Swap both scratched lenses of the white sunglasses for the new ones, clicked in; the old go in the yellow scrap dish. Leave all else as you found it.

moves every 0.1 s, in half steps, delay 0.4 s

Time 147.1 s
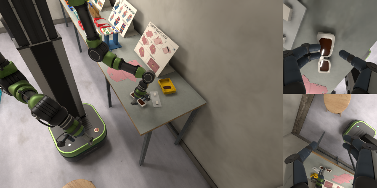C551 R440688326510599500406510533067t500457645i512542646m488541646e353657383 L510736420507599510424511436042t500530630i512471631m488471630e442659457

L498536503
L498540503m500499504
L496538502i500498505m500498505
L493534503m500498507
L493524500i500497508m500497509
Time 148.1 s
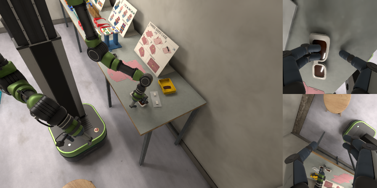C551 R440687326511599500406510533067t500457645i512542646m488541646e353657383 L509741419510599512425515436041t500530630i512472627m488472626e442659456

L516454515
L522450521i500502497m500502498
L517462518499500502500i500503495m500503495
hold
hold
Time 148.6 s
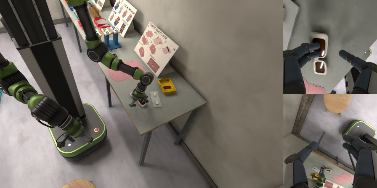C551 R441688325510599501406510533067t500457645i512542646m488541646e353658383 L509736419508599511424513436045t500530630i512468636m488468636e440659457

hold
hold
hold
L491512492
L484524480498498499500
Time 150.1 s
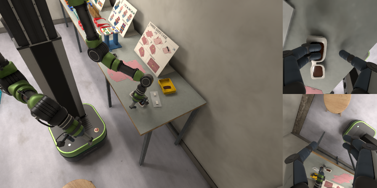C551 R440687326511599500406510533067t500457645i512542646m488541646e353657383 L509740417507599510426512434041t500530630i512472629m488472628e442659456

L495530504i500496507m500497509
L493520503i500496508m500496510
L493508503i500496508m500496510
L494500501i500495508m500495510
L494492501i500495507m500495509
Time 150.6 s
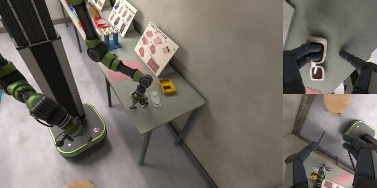C551 R439687326511599500406510533067t500457645i512542646m488541646e353657383 L509741417510599512427515434041t500530629i512473626m488472625e442658456

L498482503
L506470513i500495504m500495505
L514458526i500498500
L520452532i500502496m500500498
L518458531i500503495m500503495
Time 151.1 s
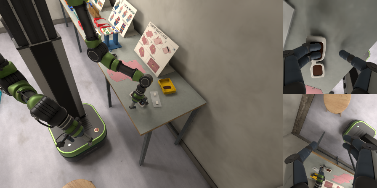C551 R440688325511599501406510533067t500457645i512542646m488541646e353658383 L508739416508599511426514434043t500530630i512471633m488471633e441659456

L512472522i500503496m500503494
Lm500502496
Lm500501498
hold
hold
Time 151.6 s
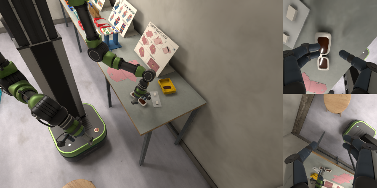C551 R440687326510599500406510533067t500457645i512542646m488541646e353658383 L511732421507599510426511434044t500530630i512470632m488469634e441659457

hold
L494490501496500495500t500508507i500491507m500492507
L491478503493500488500t500511514i500487514m500487514
L485460509489500481500
L480444513484500473500t500507508i500493508m500493508
L476432515483500467500
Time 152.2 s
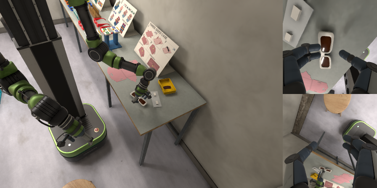C551 R440688326510599500406510533067t500457645i512542646m488541646e353657383 L512731422507599510426512434042t500530630i512471630m488471631e441659458

L473426516480500465500
L471426515480500465500
L474430514480500465500
L478442512484500470500
L485456509488500478500
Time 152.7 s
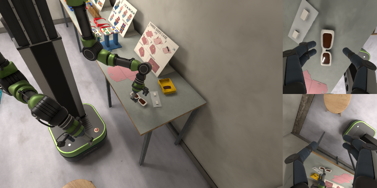C551 R440688326510599500406510533067t500457645i512542646m488541646e353657383 L510723423520598502428516433069t500543644i512457645m488457645e430661462

L489474505
L495486504
hold
L499498502498500499500
hold
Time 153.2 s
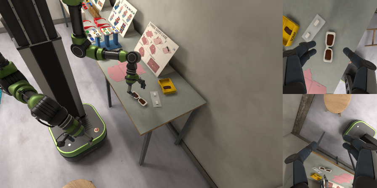C551 R440688326511599500406510533067t500457645i512542646m488541646e353657383 L506710425541591490432523431070t500544644i512457645m488457645e412661468

L497500501
hold
hold
hold
hold
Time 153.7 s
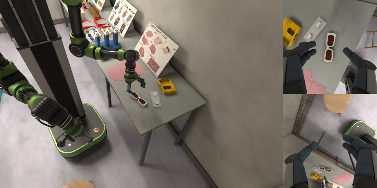C551 R440688326510599500406510533067t500457645i512542646m488541646e353657383 L505708426543590489433524430070t500544644i512457645m488457645e411660468

hold
hold
hold
hold
hold
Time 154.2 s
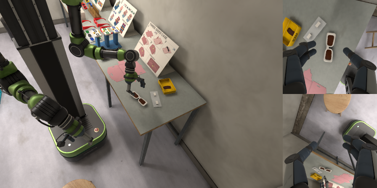C551 R440688326510599500406510533067t500457645i512542646m488541646e353657383 L505708426543590489433524430070t500544644i512457645m488457645e410660468

hold
hold
hold
hold
hold
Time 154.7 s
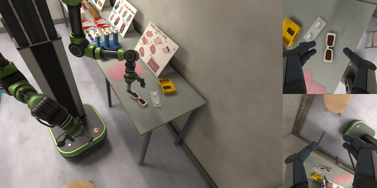C551 R440688326510599500406510533067t500457645i512542646m488541646e353657383 L505708426543590489433524430070t500544644i512457645m488457645e410660468

done
